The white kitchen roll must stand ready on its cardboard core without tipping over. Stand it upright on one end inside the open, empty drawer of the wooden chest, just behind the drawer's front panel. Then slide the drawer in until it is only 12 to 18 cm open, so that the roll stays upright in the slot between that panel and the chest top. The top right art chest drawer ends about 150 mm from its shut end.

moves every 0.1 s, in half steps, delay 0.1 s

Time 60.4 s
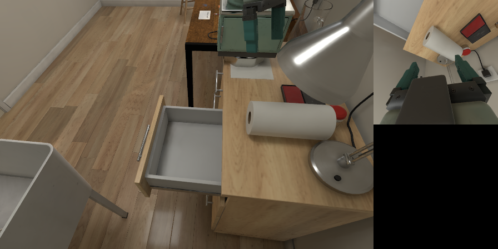C553 R549568369519593467577506563094e550451438

hold
R498504498494496500500
R494512494488488499500
R489520491482482497500
R487524489476478497500e456510475
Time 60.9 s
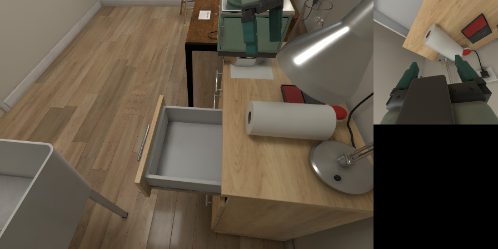C553 R547571368522590462573511568094e547452436

R487524489474476498500e448514473
R485524487472474498500
R485524487470472496500
R483524487468472498500
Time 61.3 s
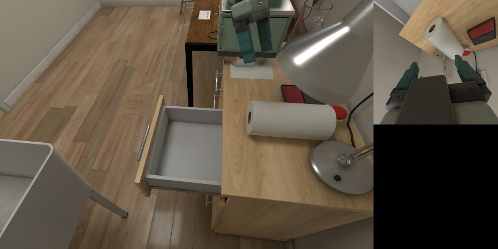C553 R545576365532581450561523576094e536455429

R483524487468474498500
R485526489470474498500
R485526489470474498500
R485524489470472498500
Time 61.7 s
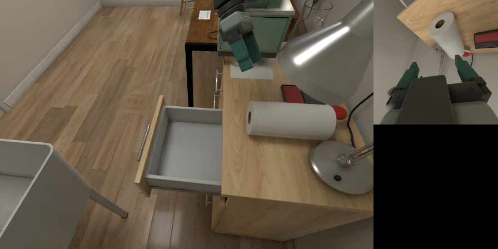C553 R541581363543568441547539579094e524463420

R485524489470472498500
R485526491472474498500
R485526491472474496500
R487524491472474496500
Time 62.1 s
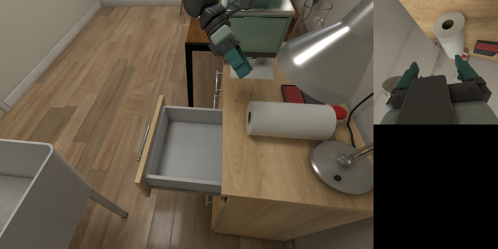C553 R538586361556554437532555577094e511474413

R490524493470474498500
R490526493470474498500
R490526493472474498500
R489526491472474496500
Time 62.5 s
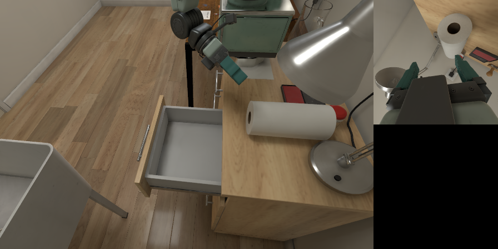C553 R536591359569540439520570568094e499487409

R491526491470474496500
R492526493470474498500
R494526492472474498500
R496526492472474498500
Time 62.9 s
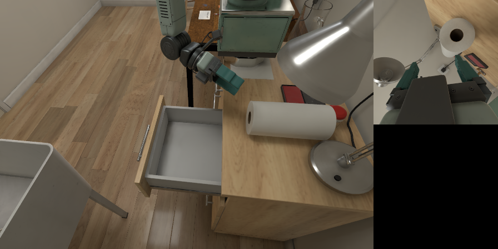C553 R534596357580527446509583555094e492501405

R496528492470474496464
R496526492470474496500
R498528492470474496500
R500528492472476498500
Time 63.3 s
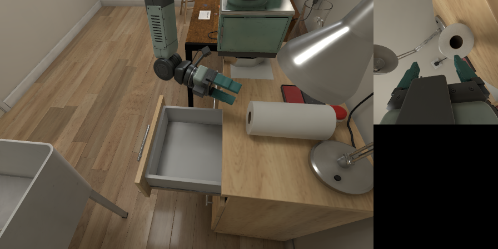C553 R533602356590514458503593537076e487515402

R502528494472474498500
R504528492472474498500
R506530492470474496500
R506530492470476496500
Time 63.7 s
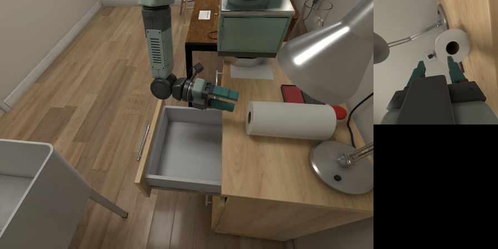C553 R534608354596505473500599517058e487529398

R506528494474476498500
R508522494478480497500
R506516496486488499500
R502508498492494498500
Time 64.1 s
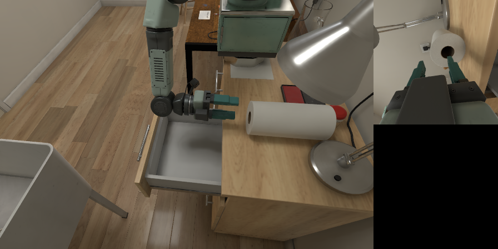C553 R535613353599500487500600501058e489540395

R502502500498498500500
hold
hold
R516500497
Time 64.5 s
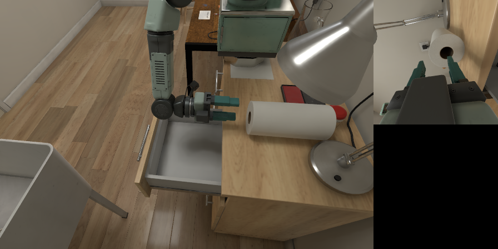C553 R535613353599500487500600500058e489540395

R536498494
R556498493500502500500
R560498492
R556500495
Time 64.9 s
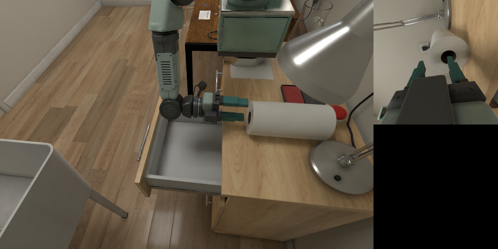C553 R545613352599500486500600500058e491538393

R552500493
R544500493
R540500496
R534500498
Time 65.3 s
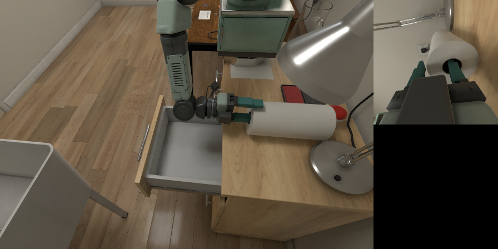C553 R554613350599500487500600500058e494538390

R528500496e515494487
Re511496491
R504500500
hold
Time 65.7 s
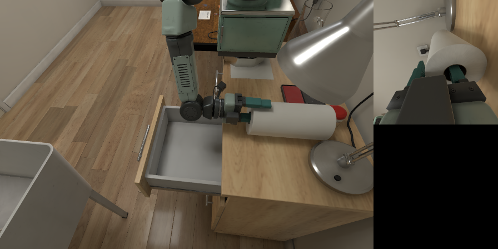C553 R558613350599500486500600500058e496537389

R500500500500500500475
hold
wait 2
R500500500
hold
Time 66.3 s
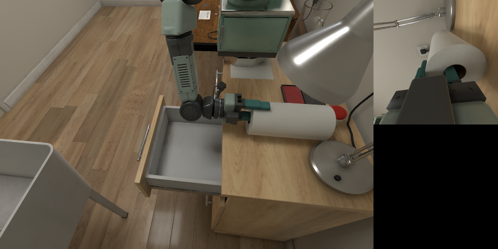C553 R558613350599500486500600500040e496537389

R502498500500500500492
hold
hold
hold
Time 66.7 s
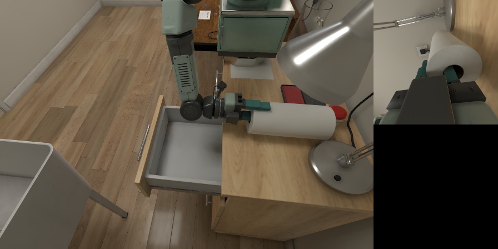C553 R558613350599501486499600500037e496537389

R492480500
R484460501500500500500
R466438502500500506500
R452426503501500510500
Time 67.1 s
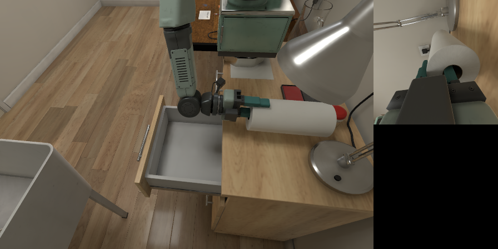C553 R555606350599503486497600501036e495529390

R430428502503500518506
R418438501504498526500
R408444500504498532500
R404448502504500536500
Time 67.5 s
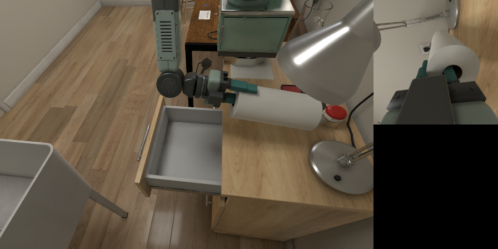C553 R539592351597521487479598503036e495509397

R404452502504500536500
R404454500504500536500
R412464499504500536500
R416474501502500538500
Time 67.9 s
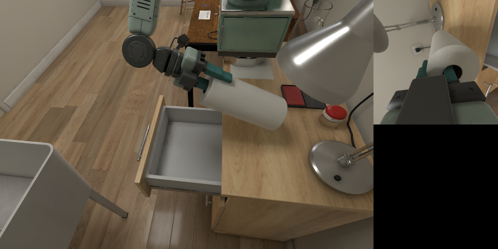C553 R519583351588547488454588507036e499495402

R426488501504500538500
R434498498504500538500
R442510498504500540500
R448518499504498540500
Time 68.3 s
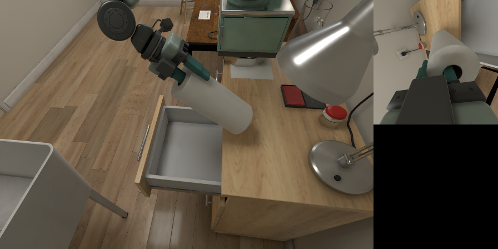C553 R505582351571569490431572509036e504488403

R456526499504498540500e535482486
R462534496504500540500
R470542496504500538500
R474548498504500540500
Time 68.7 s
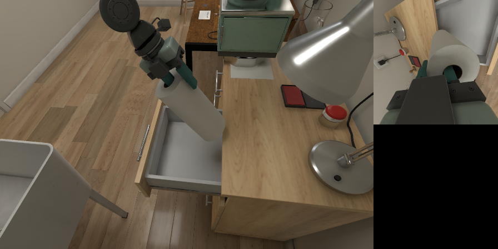C553 R496589351549587494414549511036e511486400

R480556497504500540500
R484560497504500540500
R488570497504500538500
R492576498504500538500
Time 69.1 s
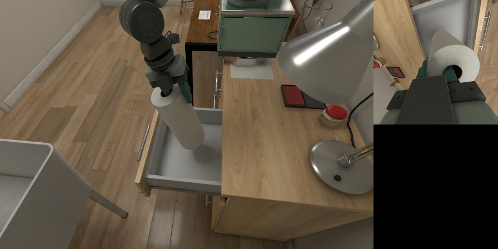C553 R493602350523597497403523512036e518486394

R492584498504500534500
R492584498504500528500
R494574500503500518500
R494552500503500510500
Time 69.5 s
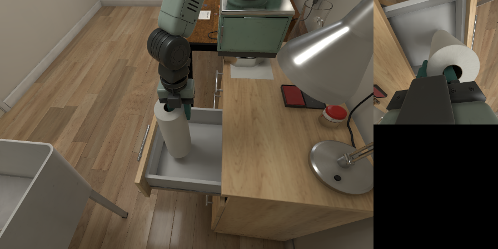C553 R491619350503600499401503512036e524495385

R496528500
R498508500500500502500
hold
R502498500
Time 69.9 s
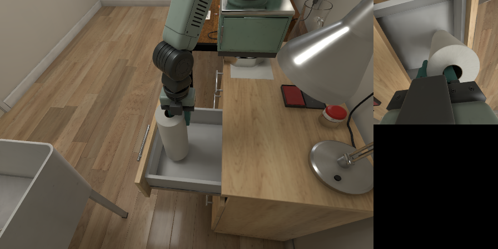C553 R491622350501600500401501512036e524497384

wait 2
R498508500500500502500
R498518500
R498522500
R498518500
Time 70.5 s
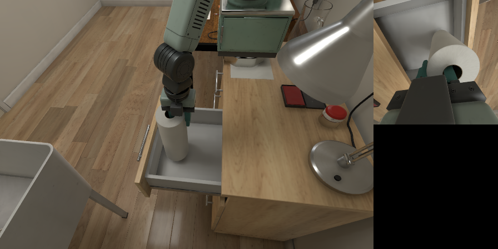C553 R491625350500600500401500512036e524500383

R498512500
R500508500500500500522
hold
hold
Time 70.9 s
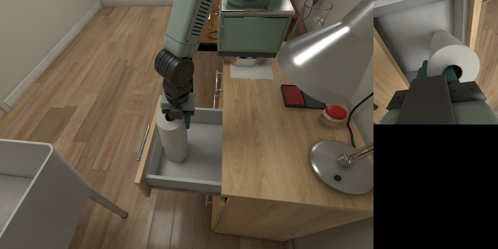C553 R490627350500600500401500512036e523501382

hold
hold
hold
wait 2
R500478500
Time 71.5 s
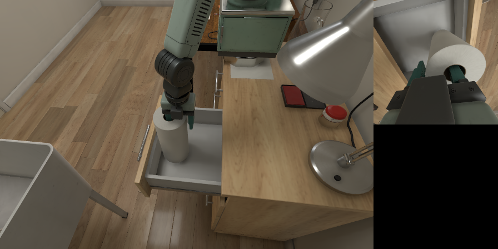C553 R490627350500600500401500512058e523501382

R500454500
R498428500
R494418500498500500500
R470418504494502496500e496448536
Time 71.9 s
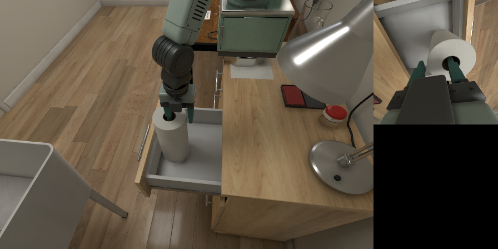C553 R490614350500600499401500512058e526492386

R440438510488502493460
R413470511481502491460
R401494512477502489460
R395510514477504489460
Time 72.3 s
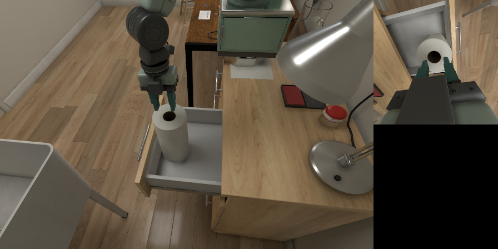C553 R475606352506599488401507513025e513488396

R393514515475504489500
R397522514475502489500
R401534514477502489500
R413554511479502491500
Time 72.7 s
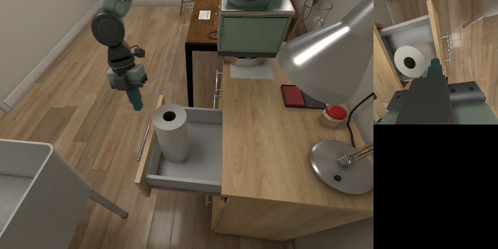C553 R453611355512595472402517513000e492498407

R426570509481502491500
R446590507484504493500
R466600504488502497500
R484610503494502498500
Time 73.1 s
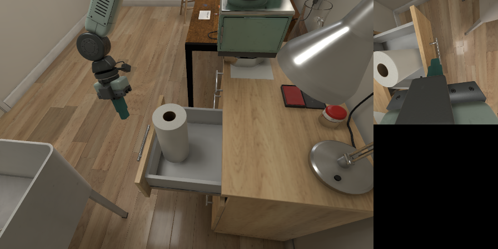C553 R441628357517591461404523513000e479517413

R496608500496500498500e482594495
R506608498
R506606500
R510598497
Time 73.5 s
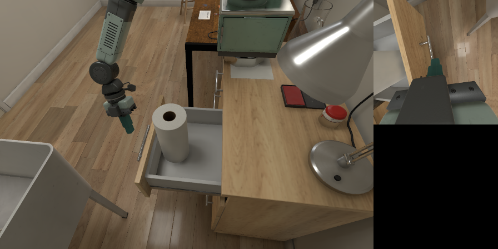C553 R442650357518590459404524512000e476537412

R510584499
R510564497
R506544500
R504524500
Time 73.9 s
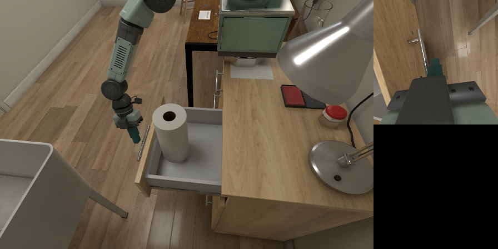C553 R443664357518590459404524512000e477550412

hold
hold
hold
R512500497
R524500495
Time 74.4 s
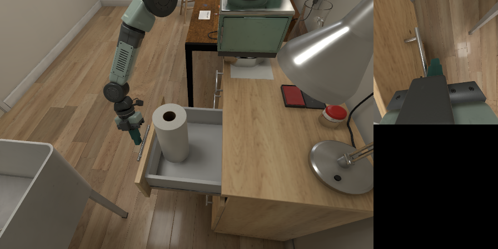C553 R444665357517590459404524512000e477551412

R534500494
R536500494498502500500
R550500493
R570500492
